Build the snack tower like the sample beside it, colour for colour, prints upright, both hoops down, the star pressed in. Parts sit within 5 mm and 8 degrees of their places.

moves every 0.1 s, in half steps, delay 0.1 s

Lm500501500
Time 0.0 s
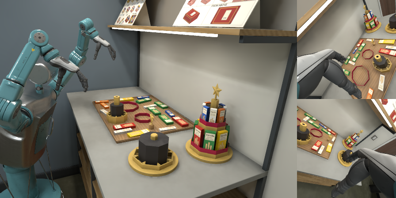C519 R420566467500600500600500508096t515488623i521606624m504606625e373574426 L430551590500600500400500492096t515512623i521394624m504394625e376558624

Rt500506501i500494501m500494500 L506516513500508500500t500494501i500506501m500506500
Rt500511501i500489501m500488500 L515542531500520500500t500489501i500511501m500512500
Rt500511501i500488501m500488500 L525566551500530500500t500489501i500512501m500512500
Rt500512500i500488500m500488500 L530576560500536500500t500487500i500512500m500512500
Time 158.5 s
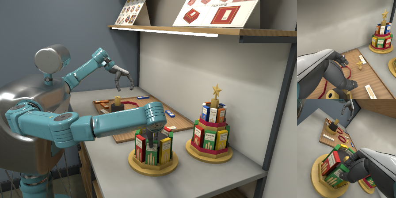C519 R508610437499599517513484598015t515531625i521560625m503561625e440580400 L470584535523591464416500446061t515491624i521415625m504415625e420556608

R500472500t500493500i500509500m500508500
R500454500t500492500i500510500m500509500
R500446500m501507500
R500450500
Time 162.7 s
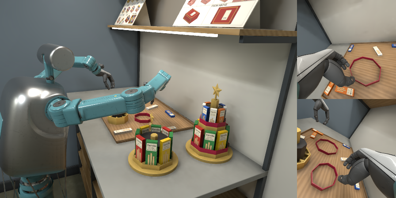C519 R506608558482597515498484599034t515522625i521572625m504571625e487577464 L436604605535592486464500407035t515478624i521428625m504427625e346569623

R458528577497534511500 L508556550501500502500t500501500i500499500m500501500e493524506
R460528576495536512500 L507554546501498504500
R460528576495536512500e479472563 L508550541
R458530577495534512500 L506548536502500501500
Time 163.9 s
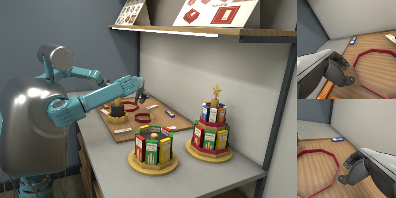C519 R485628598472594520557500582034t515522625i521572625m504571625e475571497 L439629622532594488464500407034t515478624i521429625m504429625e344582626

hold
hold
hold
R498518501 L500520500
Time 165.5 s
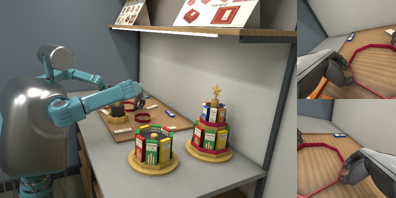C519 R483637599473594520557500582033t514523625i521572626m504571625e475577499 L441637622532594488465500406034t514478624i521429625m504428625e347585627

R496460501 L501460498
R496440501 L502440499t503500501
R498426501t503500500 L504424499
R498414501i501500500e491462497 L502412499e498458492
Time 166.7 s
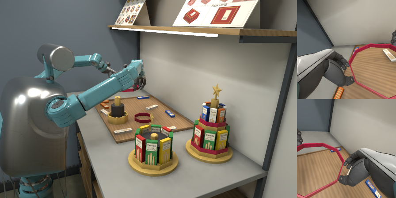C519 R483601599473594520557500582034t515522624i521572626m504571625e471563498 L441601622532594488465500406034t514478624i521429625m504428625e347570624

Rt501508499i500494499m500497499 L504498499
Rt501507499i500495499 Lt505500500
Rt501504500i500498500m500499500
Rt501499500i500501500m500501500 L501498498t502498500i500502500m500501500 B500498496
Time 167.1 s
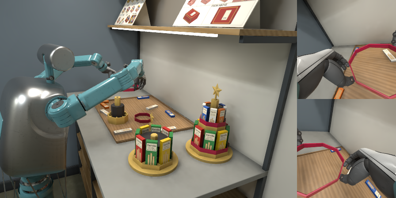C519 R483601599473594520558500582025t514528623i521568625m504569624e471563498 L441601622532594488465500406035t515478624i521429625m504428625e347570623

Lt501494499i500505499m500502499 B500493485
R498500501t501497500m500502500 Lt501490498i500507498m500503499 B500485469
Rt501497501 Lt501492499i500506499 B499478454
Ri500502501 Lt500497500i500502500m500501500 B499472443
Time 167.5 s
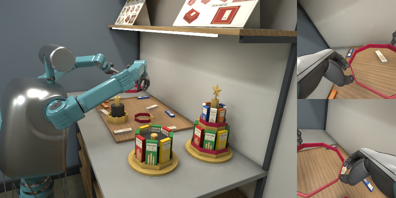C519 R492601588474594521563500578028t514526623i521568625m504570625e473563490 L452601613531594486459500409025t515472623i521433624m504430624e355569621

Rt502498501 Lt500502501i500499501 B498468436
Lt500504501i501498501m500499501 B498466432
Lt500504501i501498501 B498466432
Li501498500 B498469437
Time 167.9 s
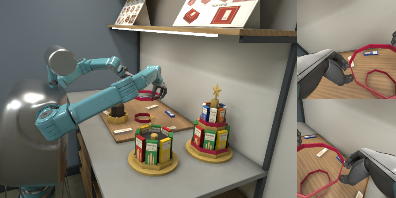C519 R517601546479594526577500564030t514525624i520570626m504571625e479563456 L483601578528594480442500418025t515471623i521432625m504430625e388569607

Lt500503501i500498500m500499500 B498474445
Rt501499500 Lt500503500 B499480457
B500487472
Lt501503500 B500494488
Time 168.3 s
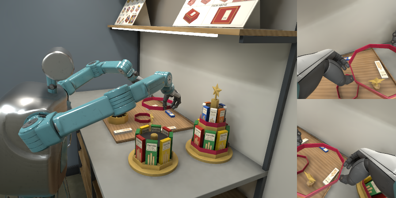C519 R531601511483594530586499552030t514525624i520570626m504571625e478563425 L501601548524594477430500428029t514474624i520431625m504429625e415569589

hold
hold
hold
Li501498500
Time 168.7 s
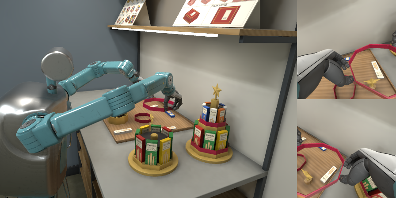C519 R531601509483594529586500551030t514525624i520570626m504571625e478563422 L502601547524594476429500429030t514475624i520431625m504429625e417569587

hold
hold
hold
R495500474 L500500471
R492500446 L496500443
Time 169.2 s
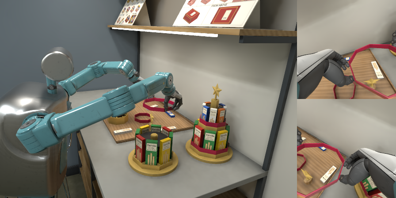C519 R531601509483594529586500551030t514525624i520570626m504571625e478563422 L502601546524594476429500429031t514475624i521430625m504429625e417569587

R492498423 L495500418
R491498413502500499500 L494500410502502499500
R489500405e489490399 L491500400e544474452
R488500397e483494399 L492500394e548470442
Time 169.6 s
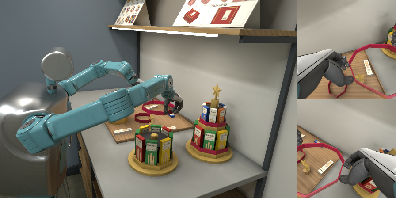C519 R530601495484594530586499550030t514525624i520570626m504571625e478561406 L501601532524594476429501430031t514475624i521430625m504429625e424567581

R487500393e479502400 L491498390499500498500
R489500393e476510403 L492500390
R489502393502500499500e469514403 L492500390
R489500393e465516408 L492498390501502498500
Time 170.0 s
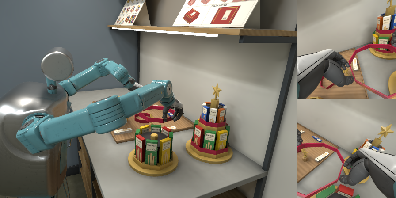C519 R528601473484594530586498550030t514525624i520570626m504571625e474561385 L499601510525594477429501430031t514475624i521430625m504429625e434562568

R488500395 L491498392
R490500401 L491500398
R491500413 L492500409
R490500424 L493500421
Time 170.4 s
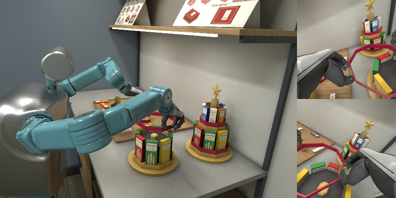C519 R526601451485594531587497550030t514525624i520570626m504571625e467566367 L497601489526594477429503430031t515475624i521429625m504429625e442558551

R491500436 L495500433
R492500446502500499500 L496500443e507490446
R494500466 L498498465e502492466
R497500488 L500498485
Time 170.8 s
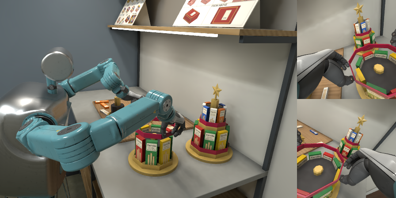C519 R525601437485594532587497550030t513525624i520570626m504571625e461570358 L496601474526594477429503430031t515475624i521429625m504429625e446557537

L502500499500500500500
hold
hold
R497498503498498499500 L498506501497500497500
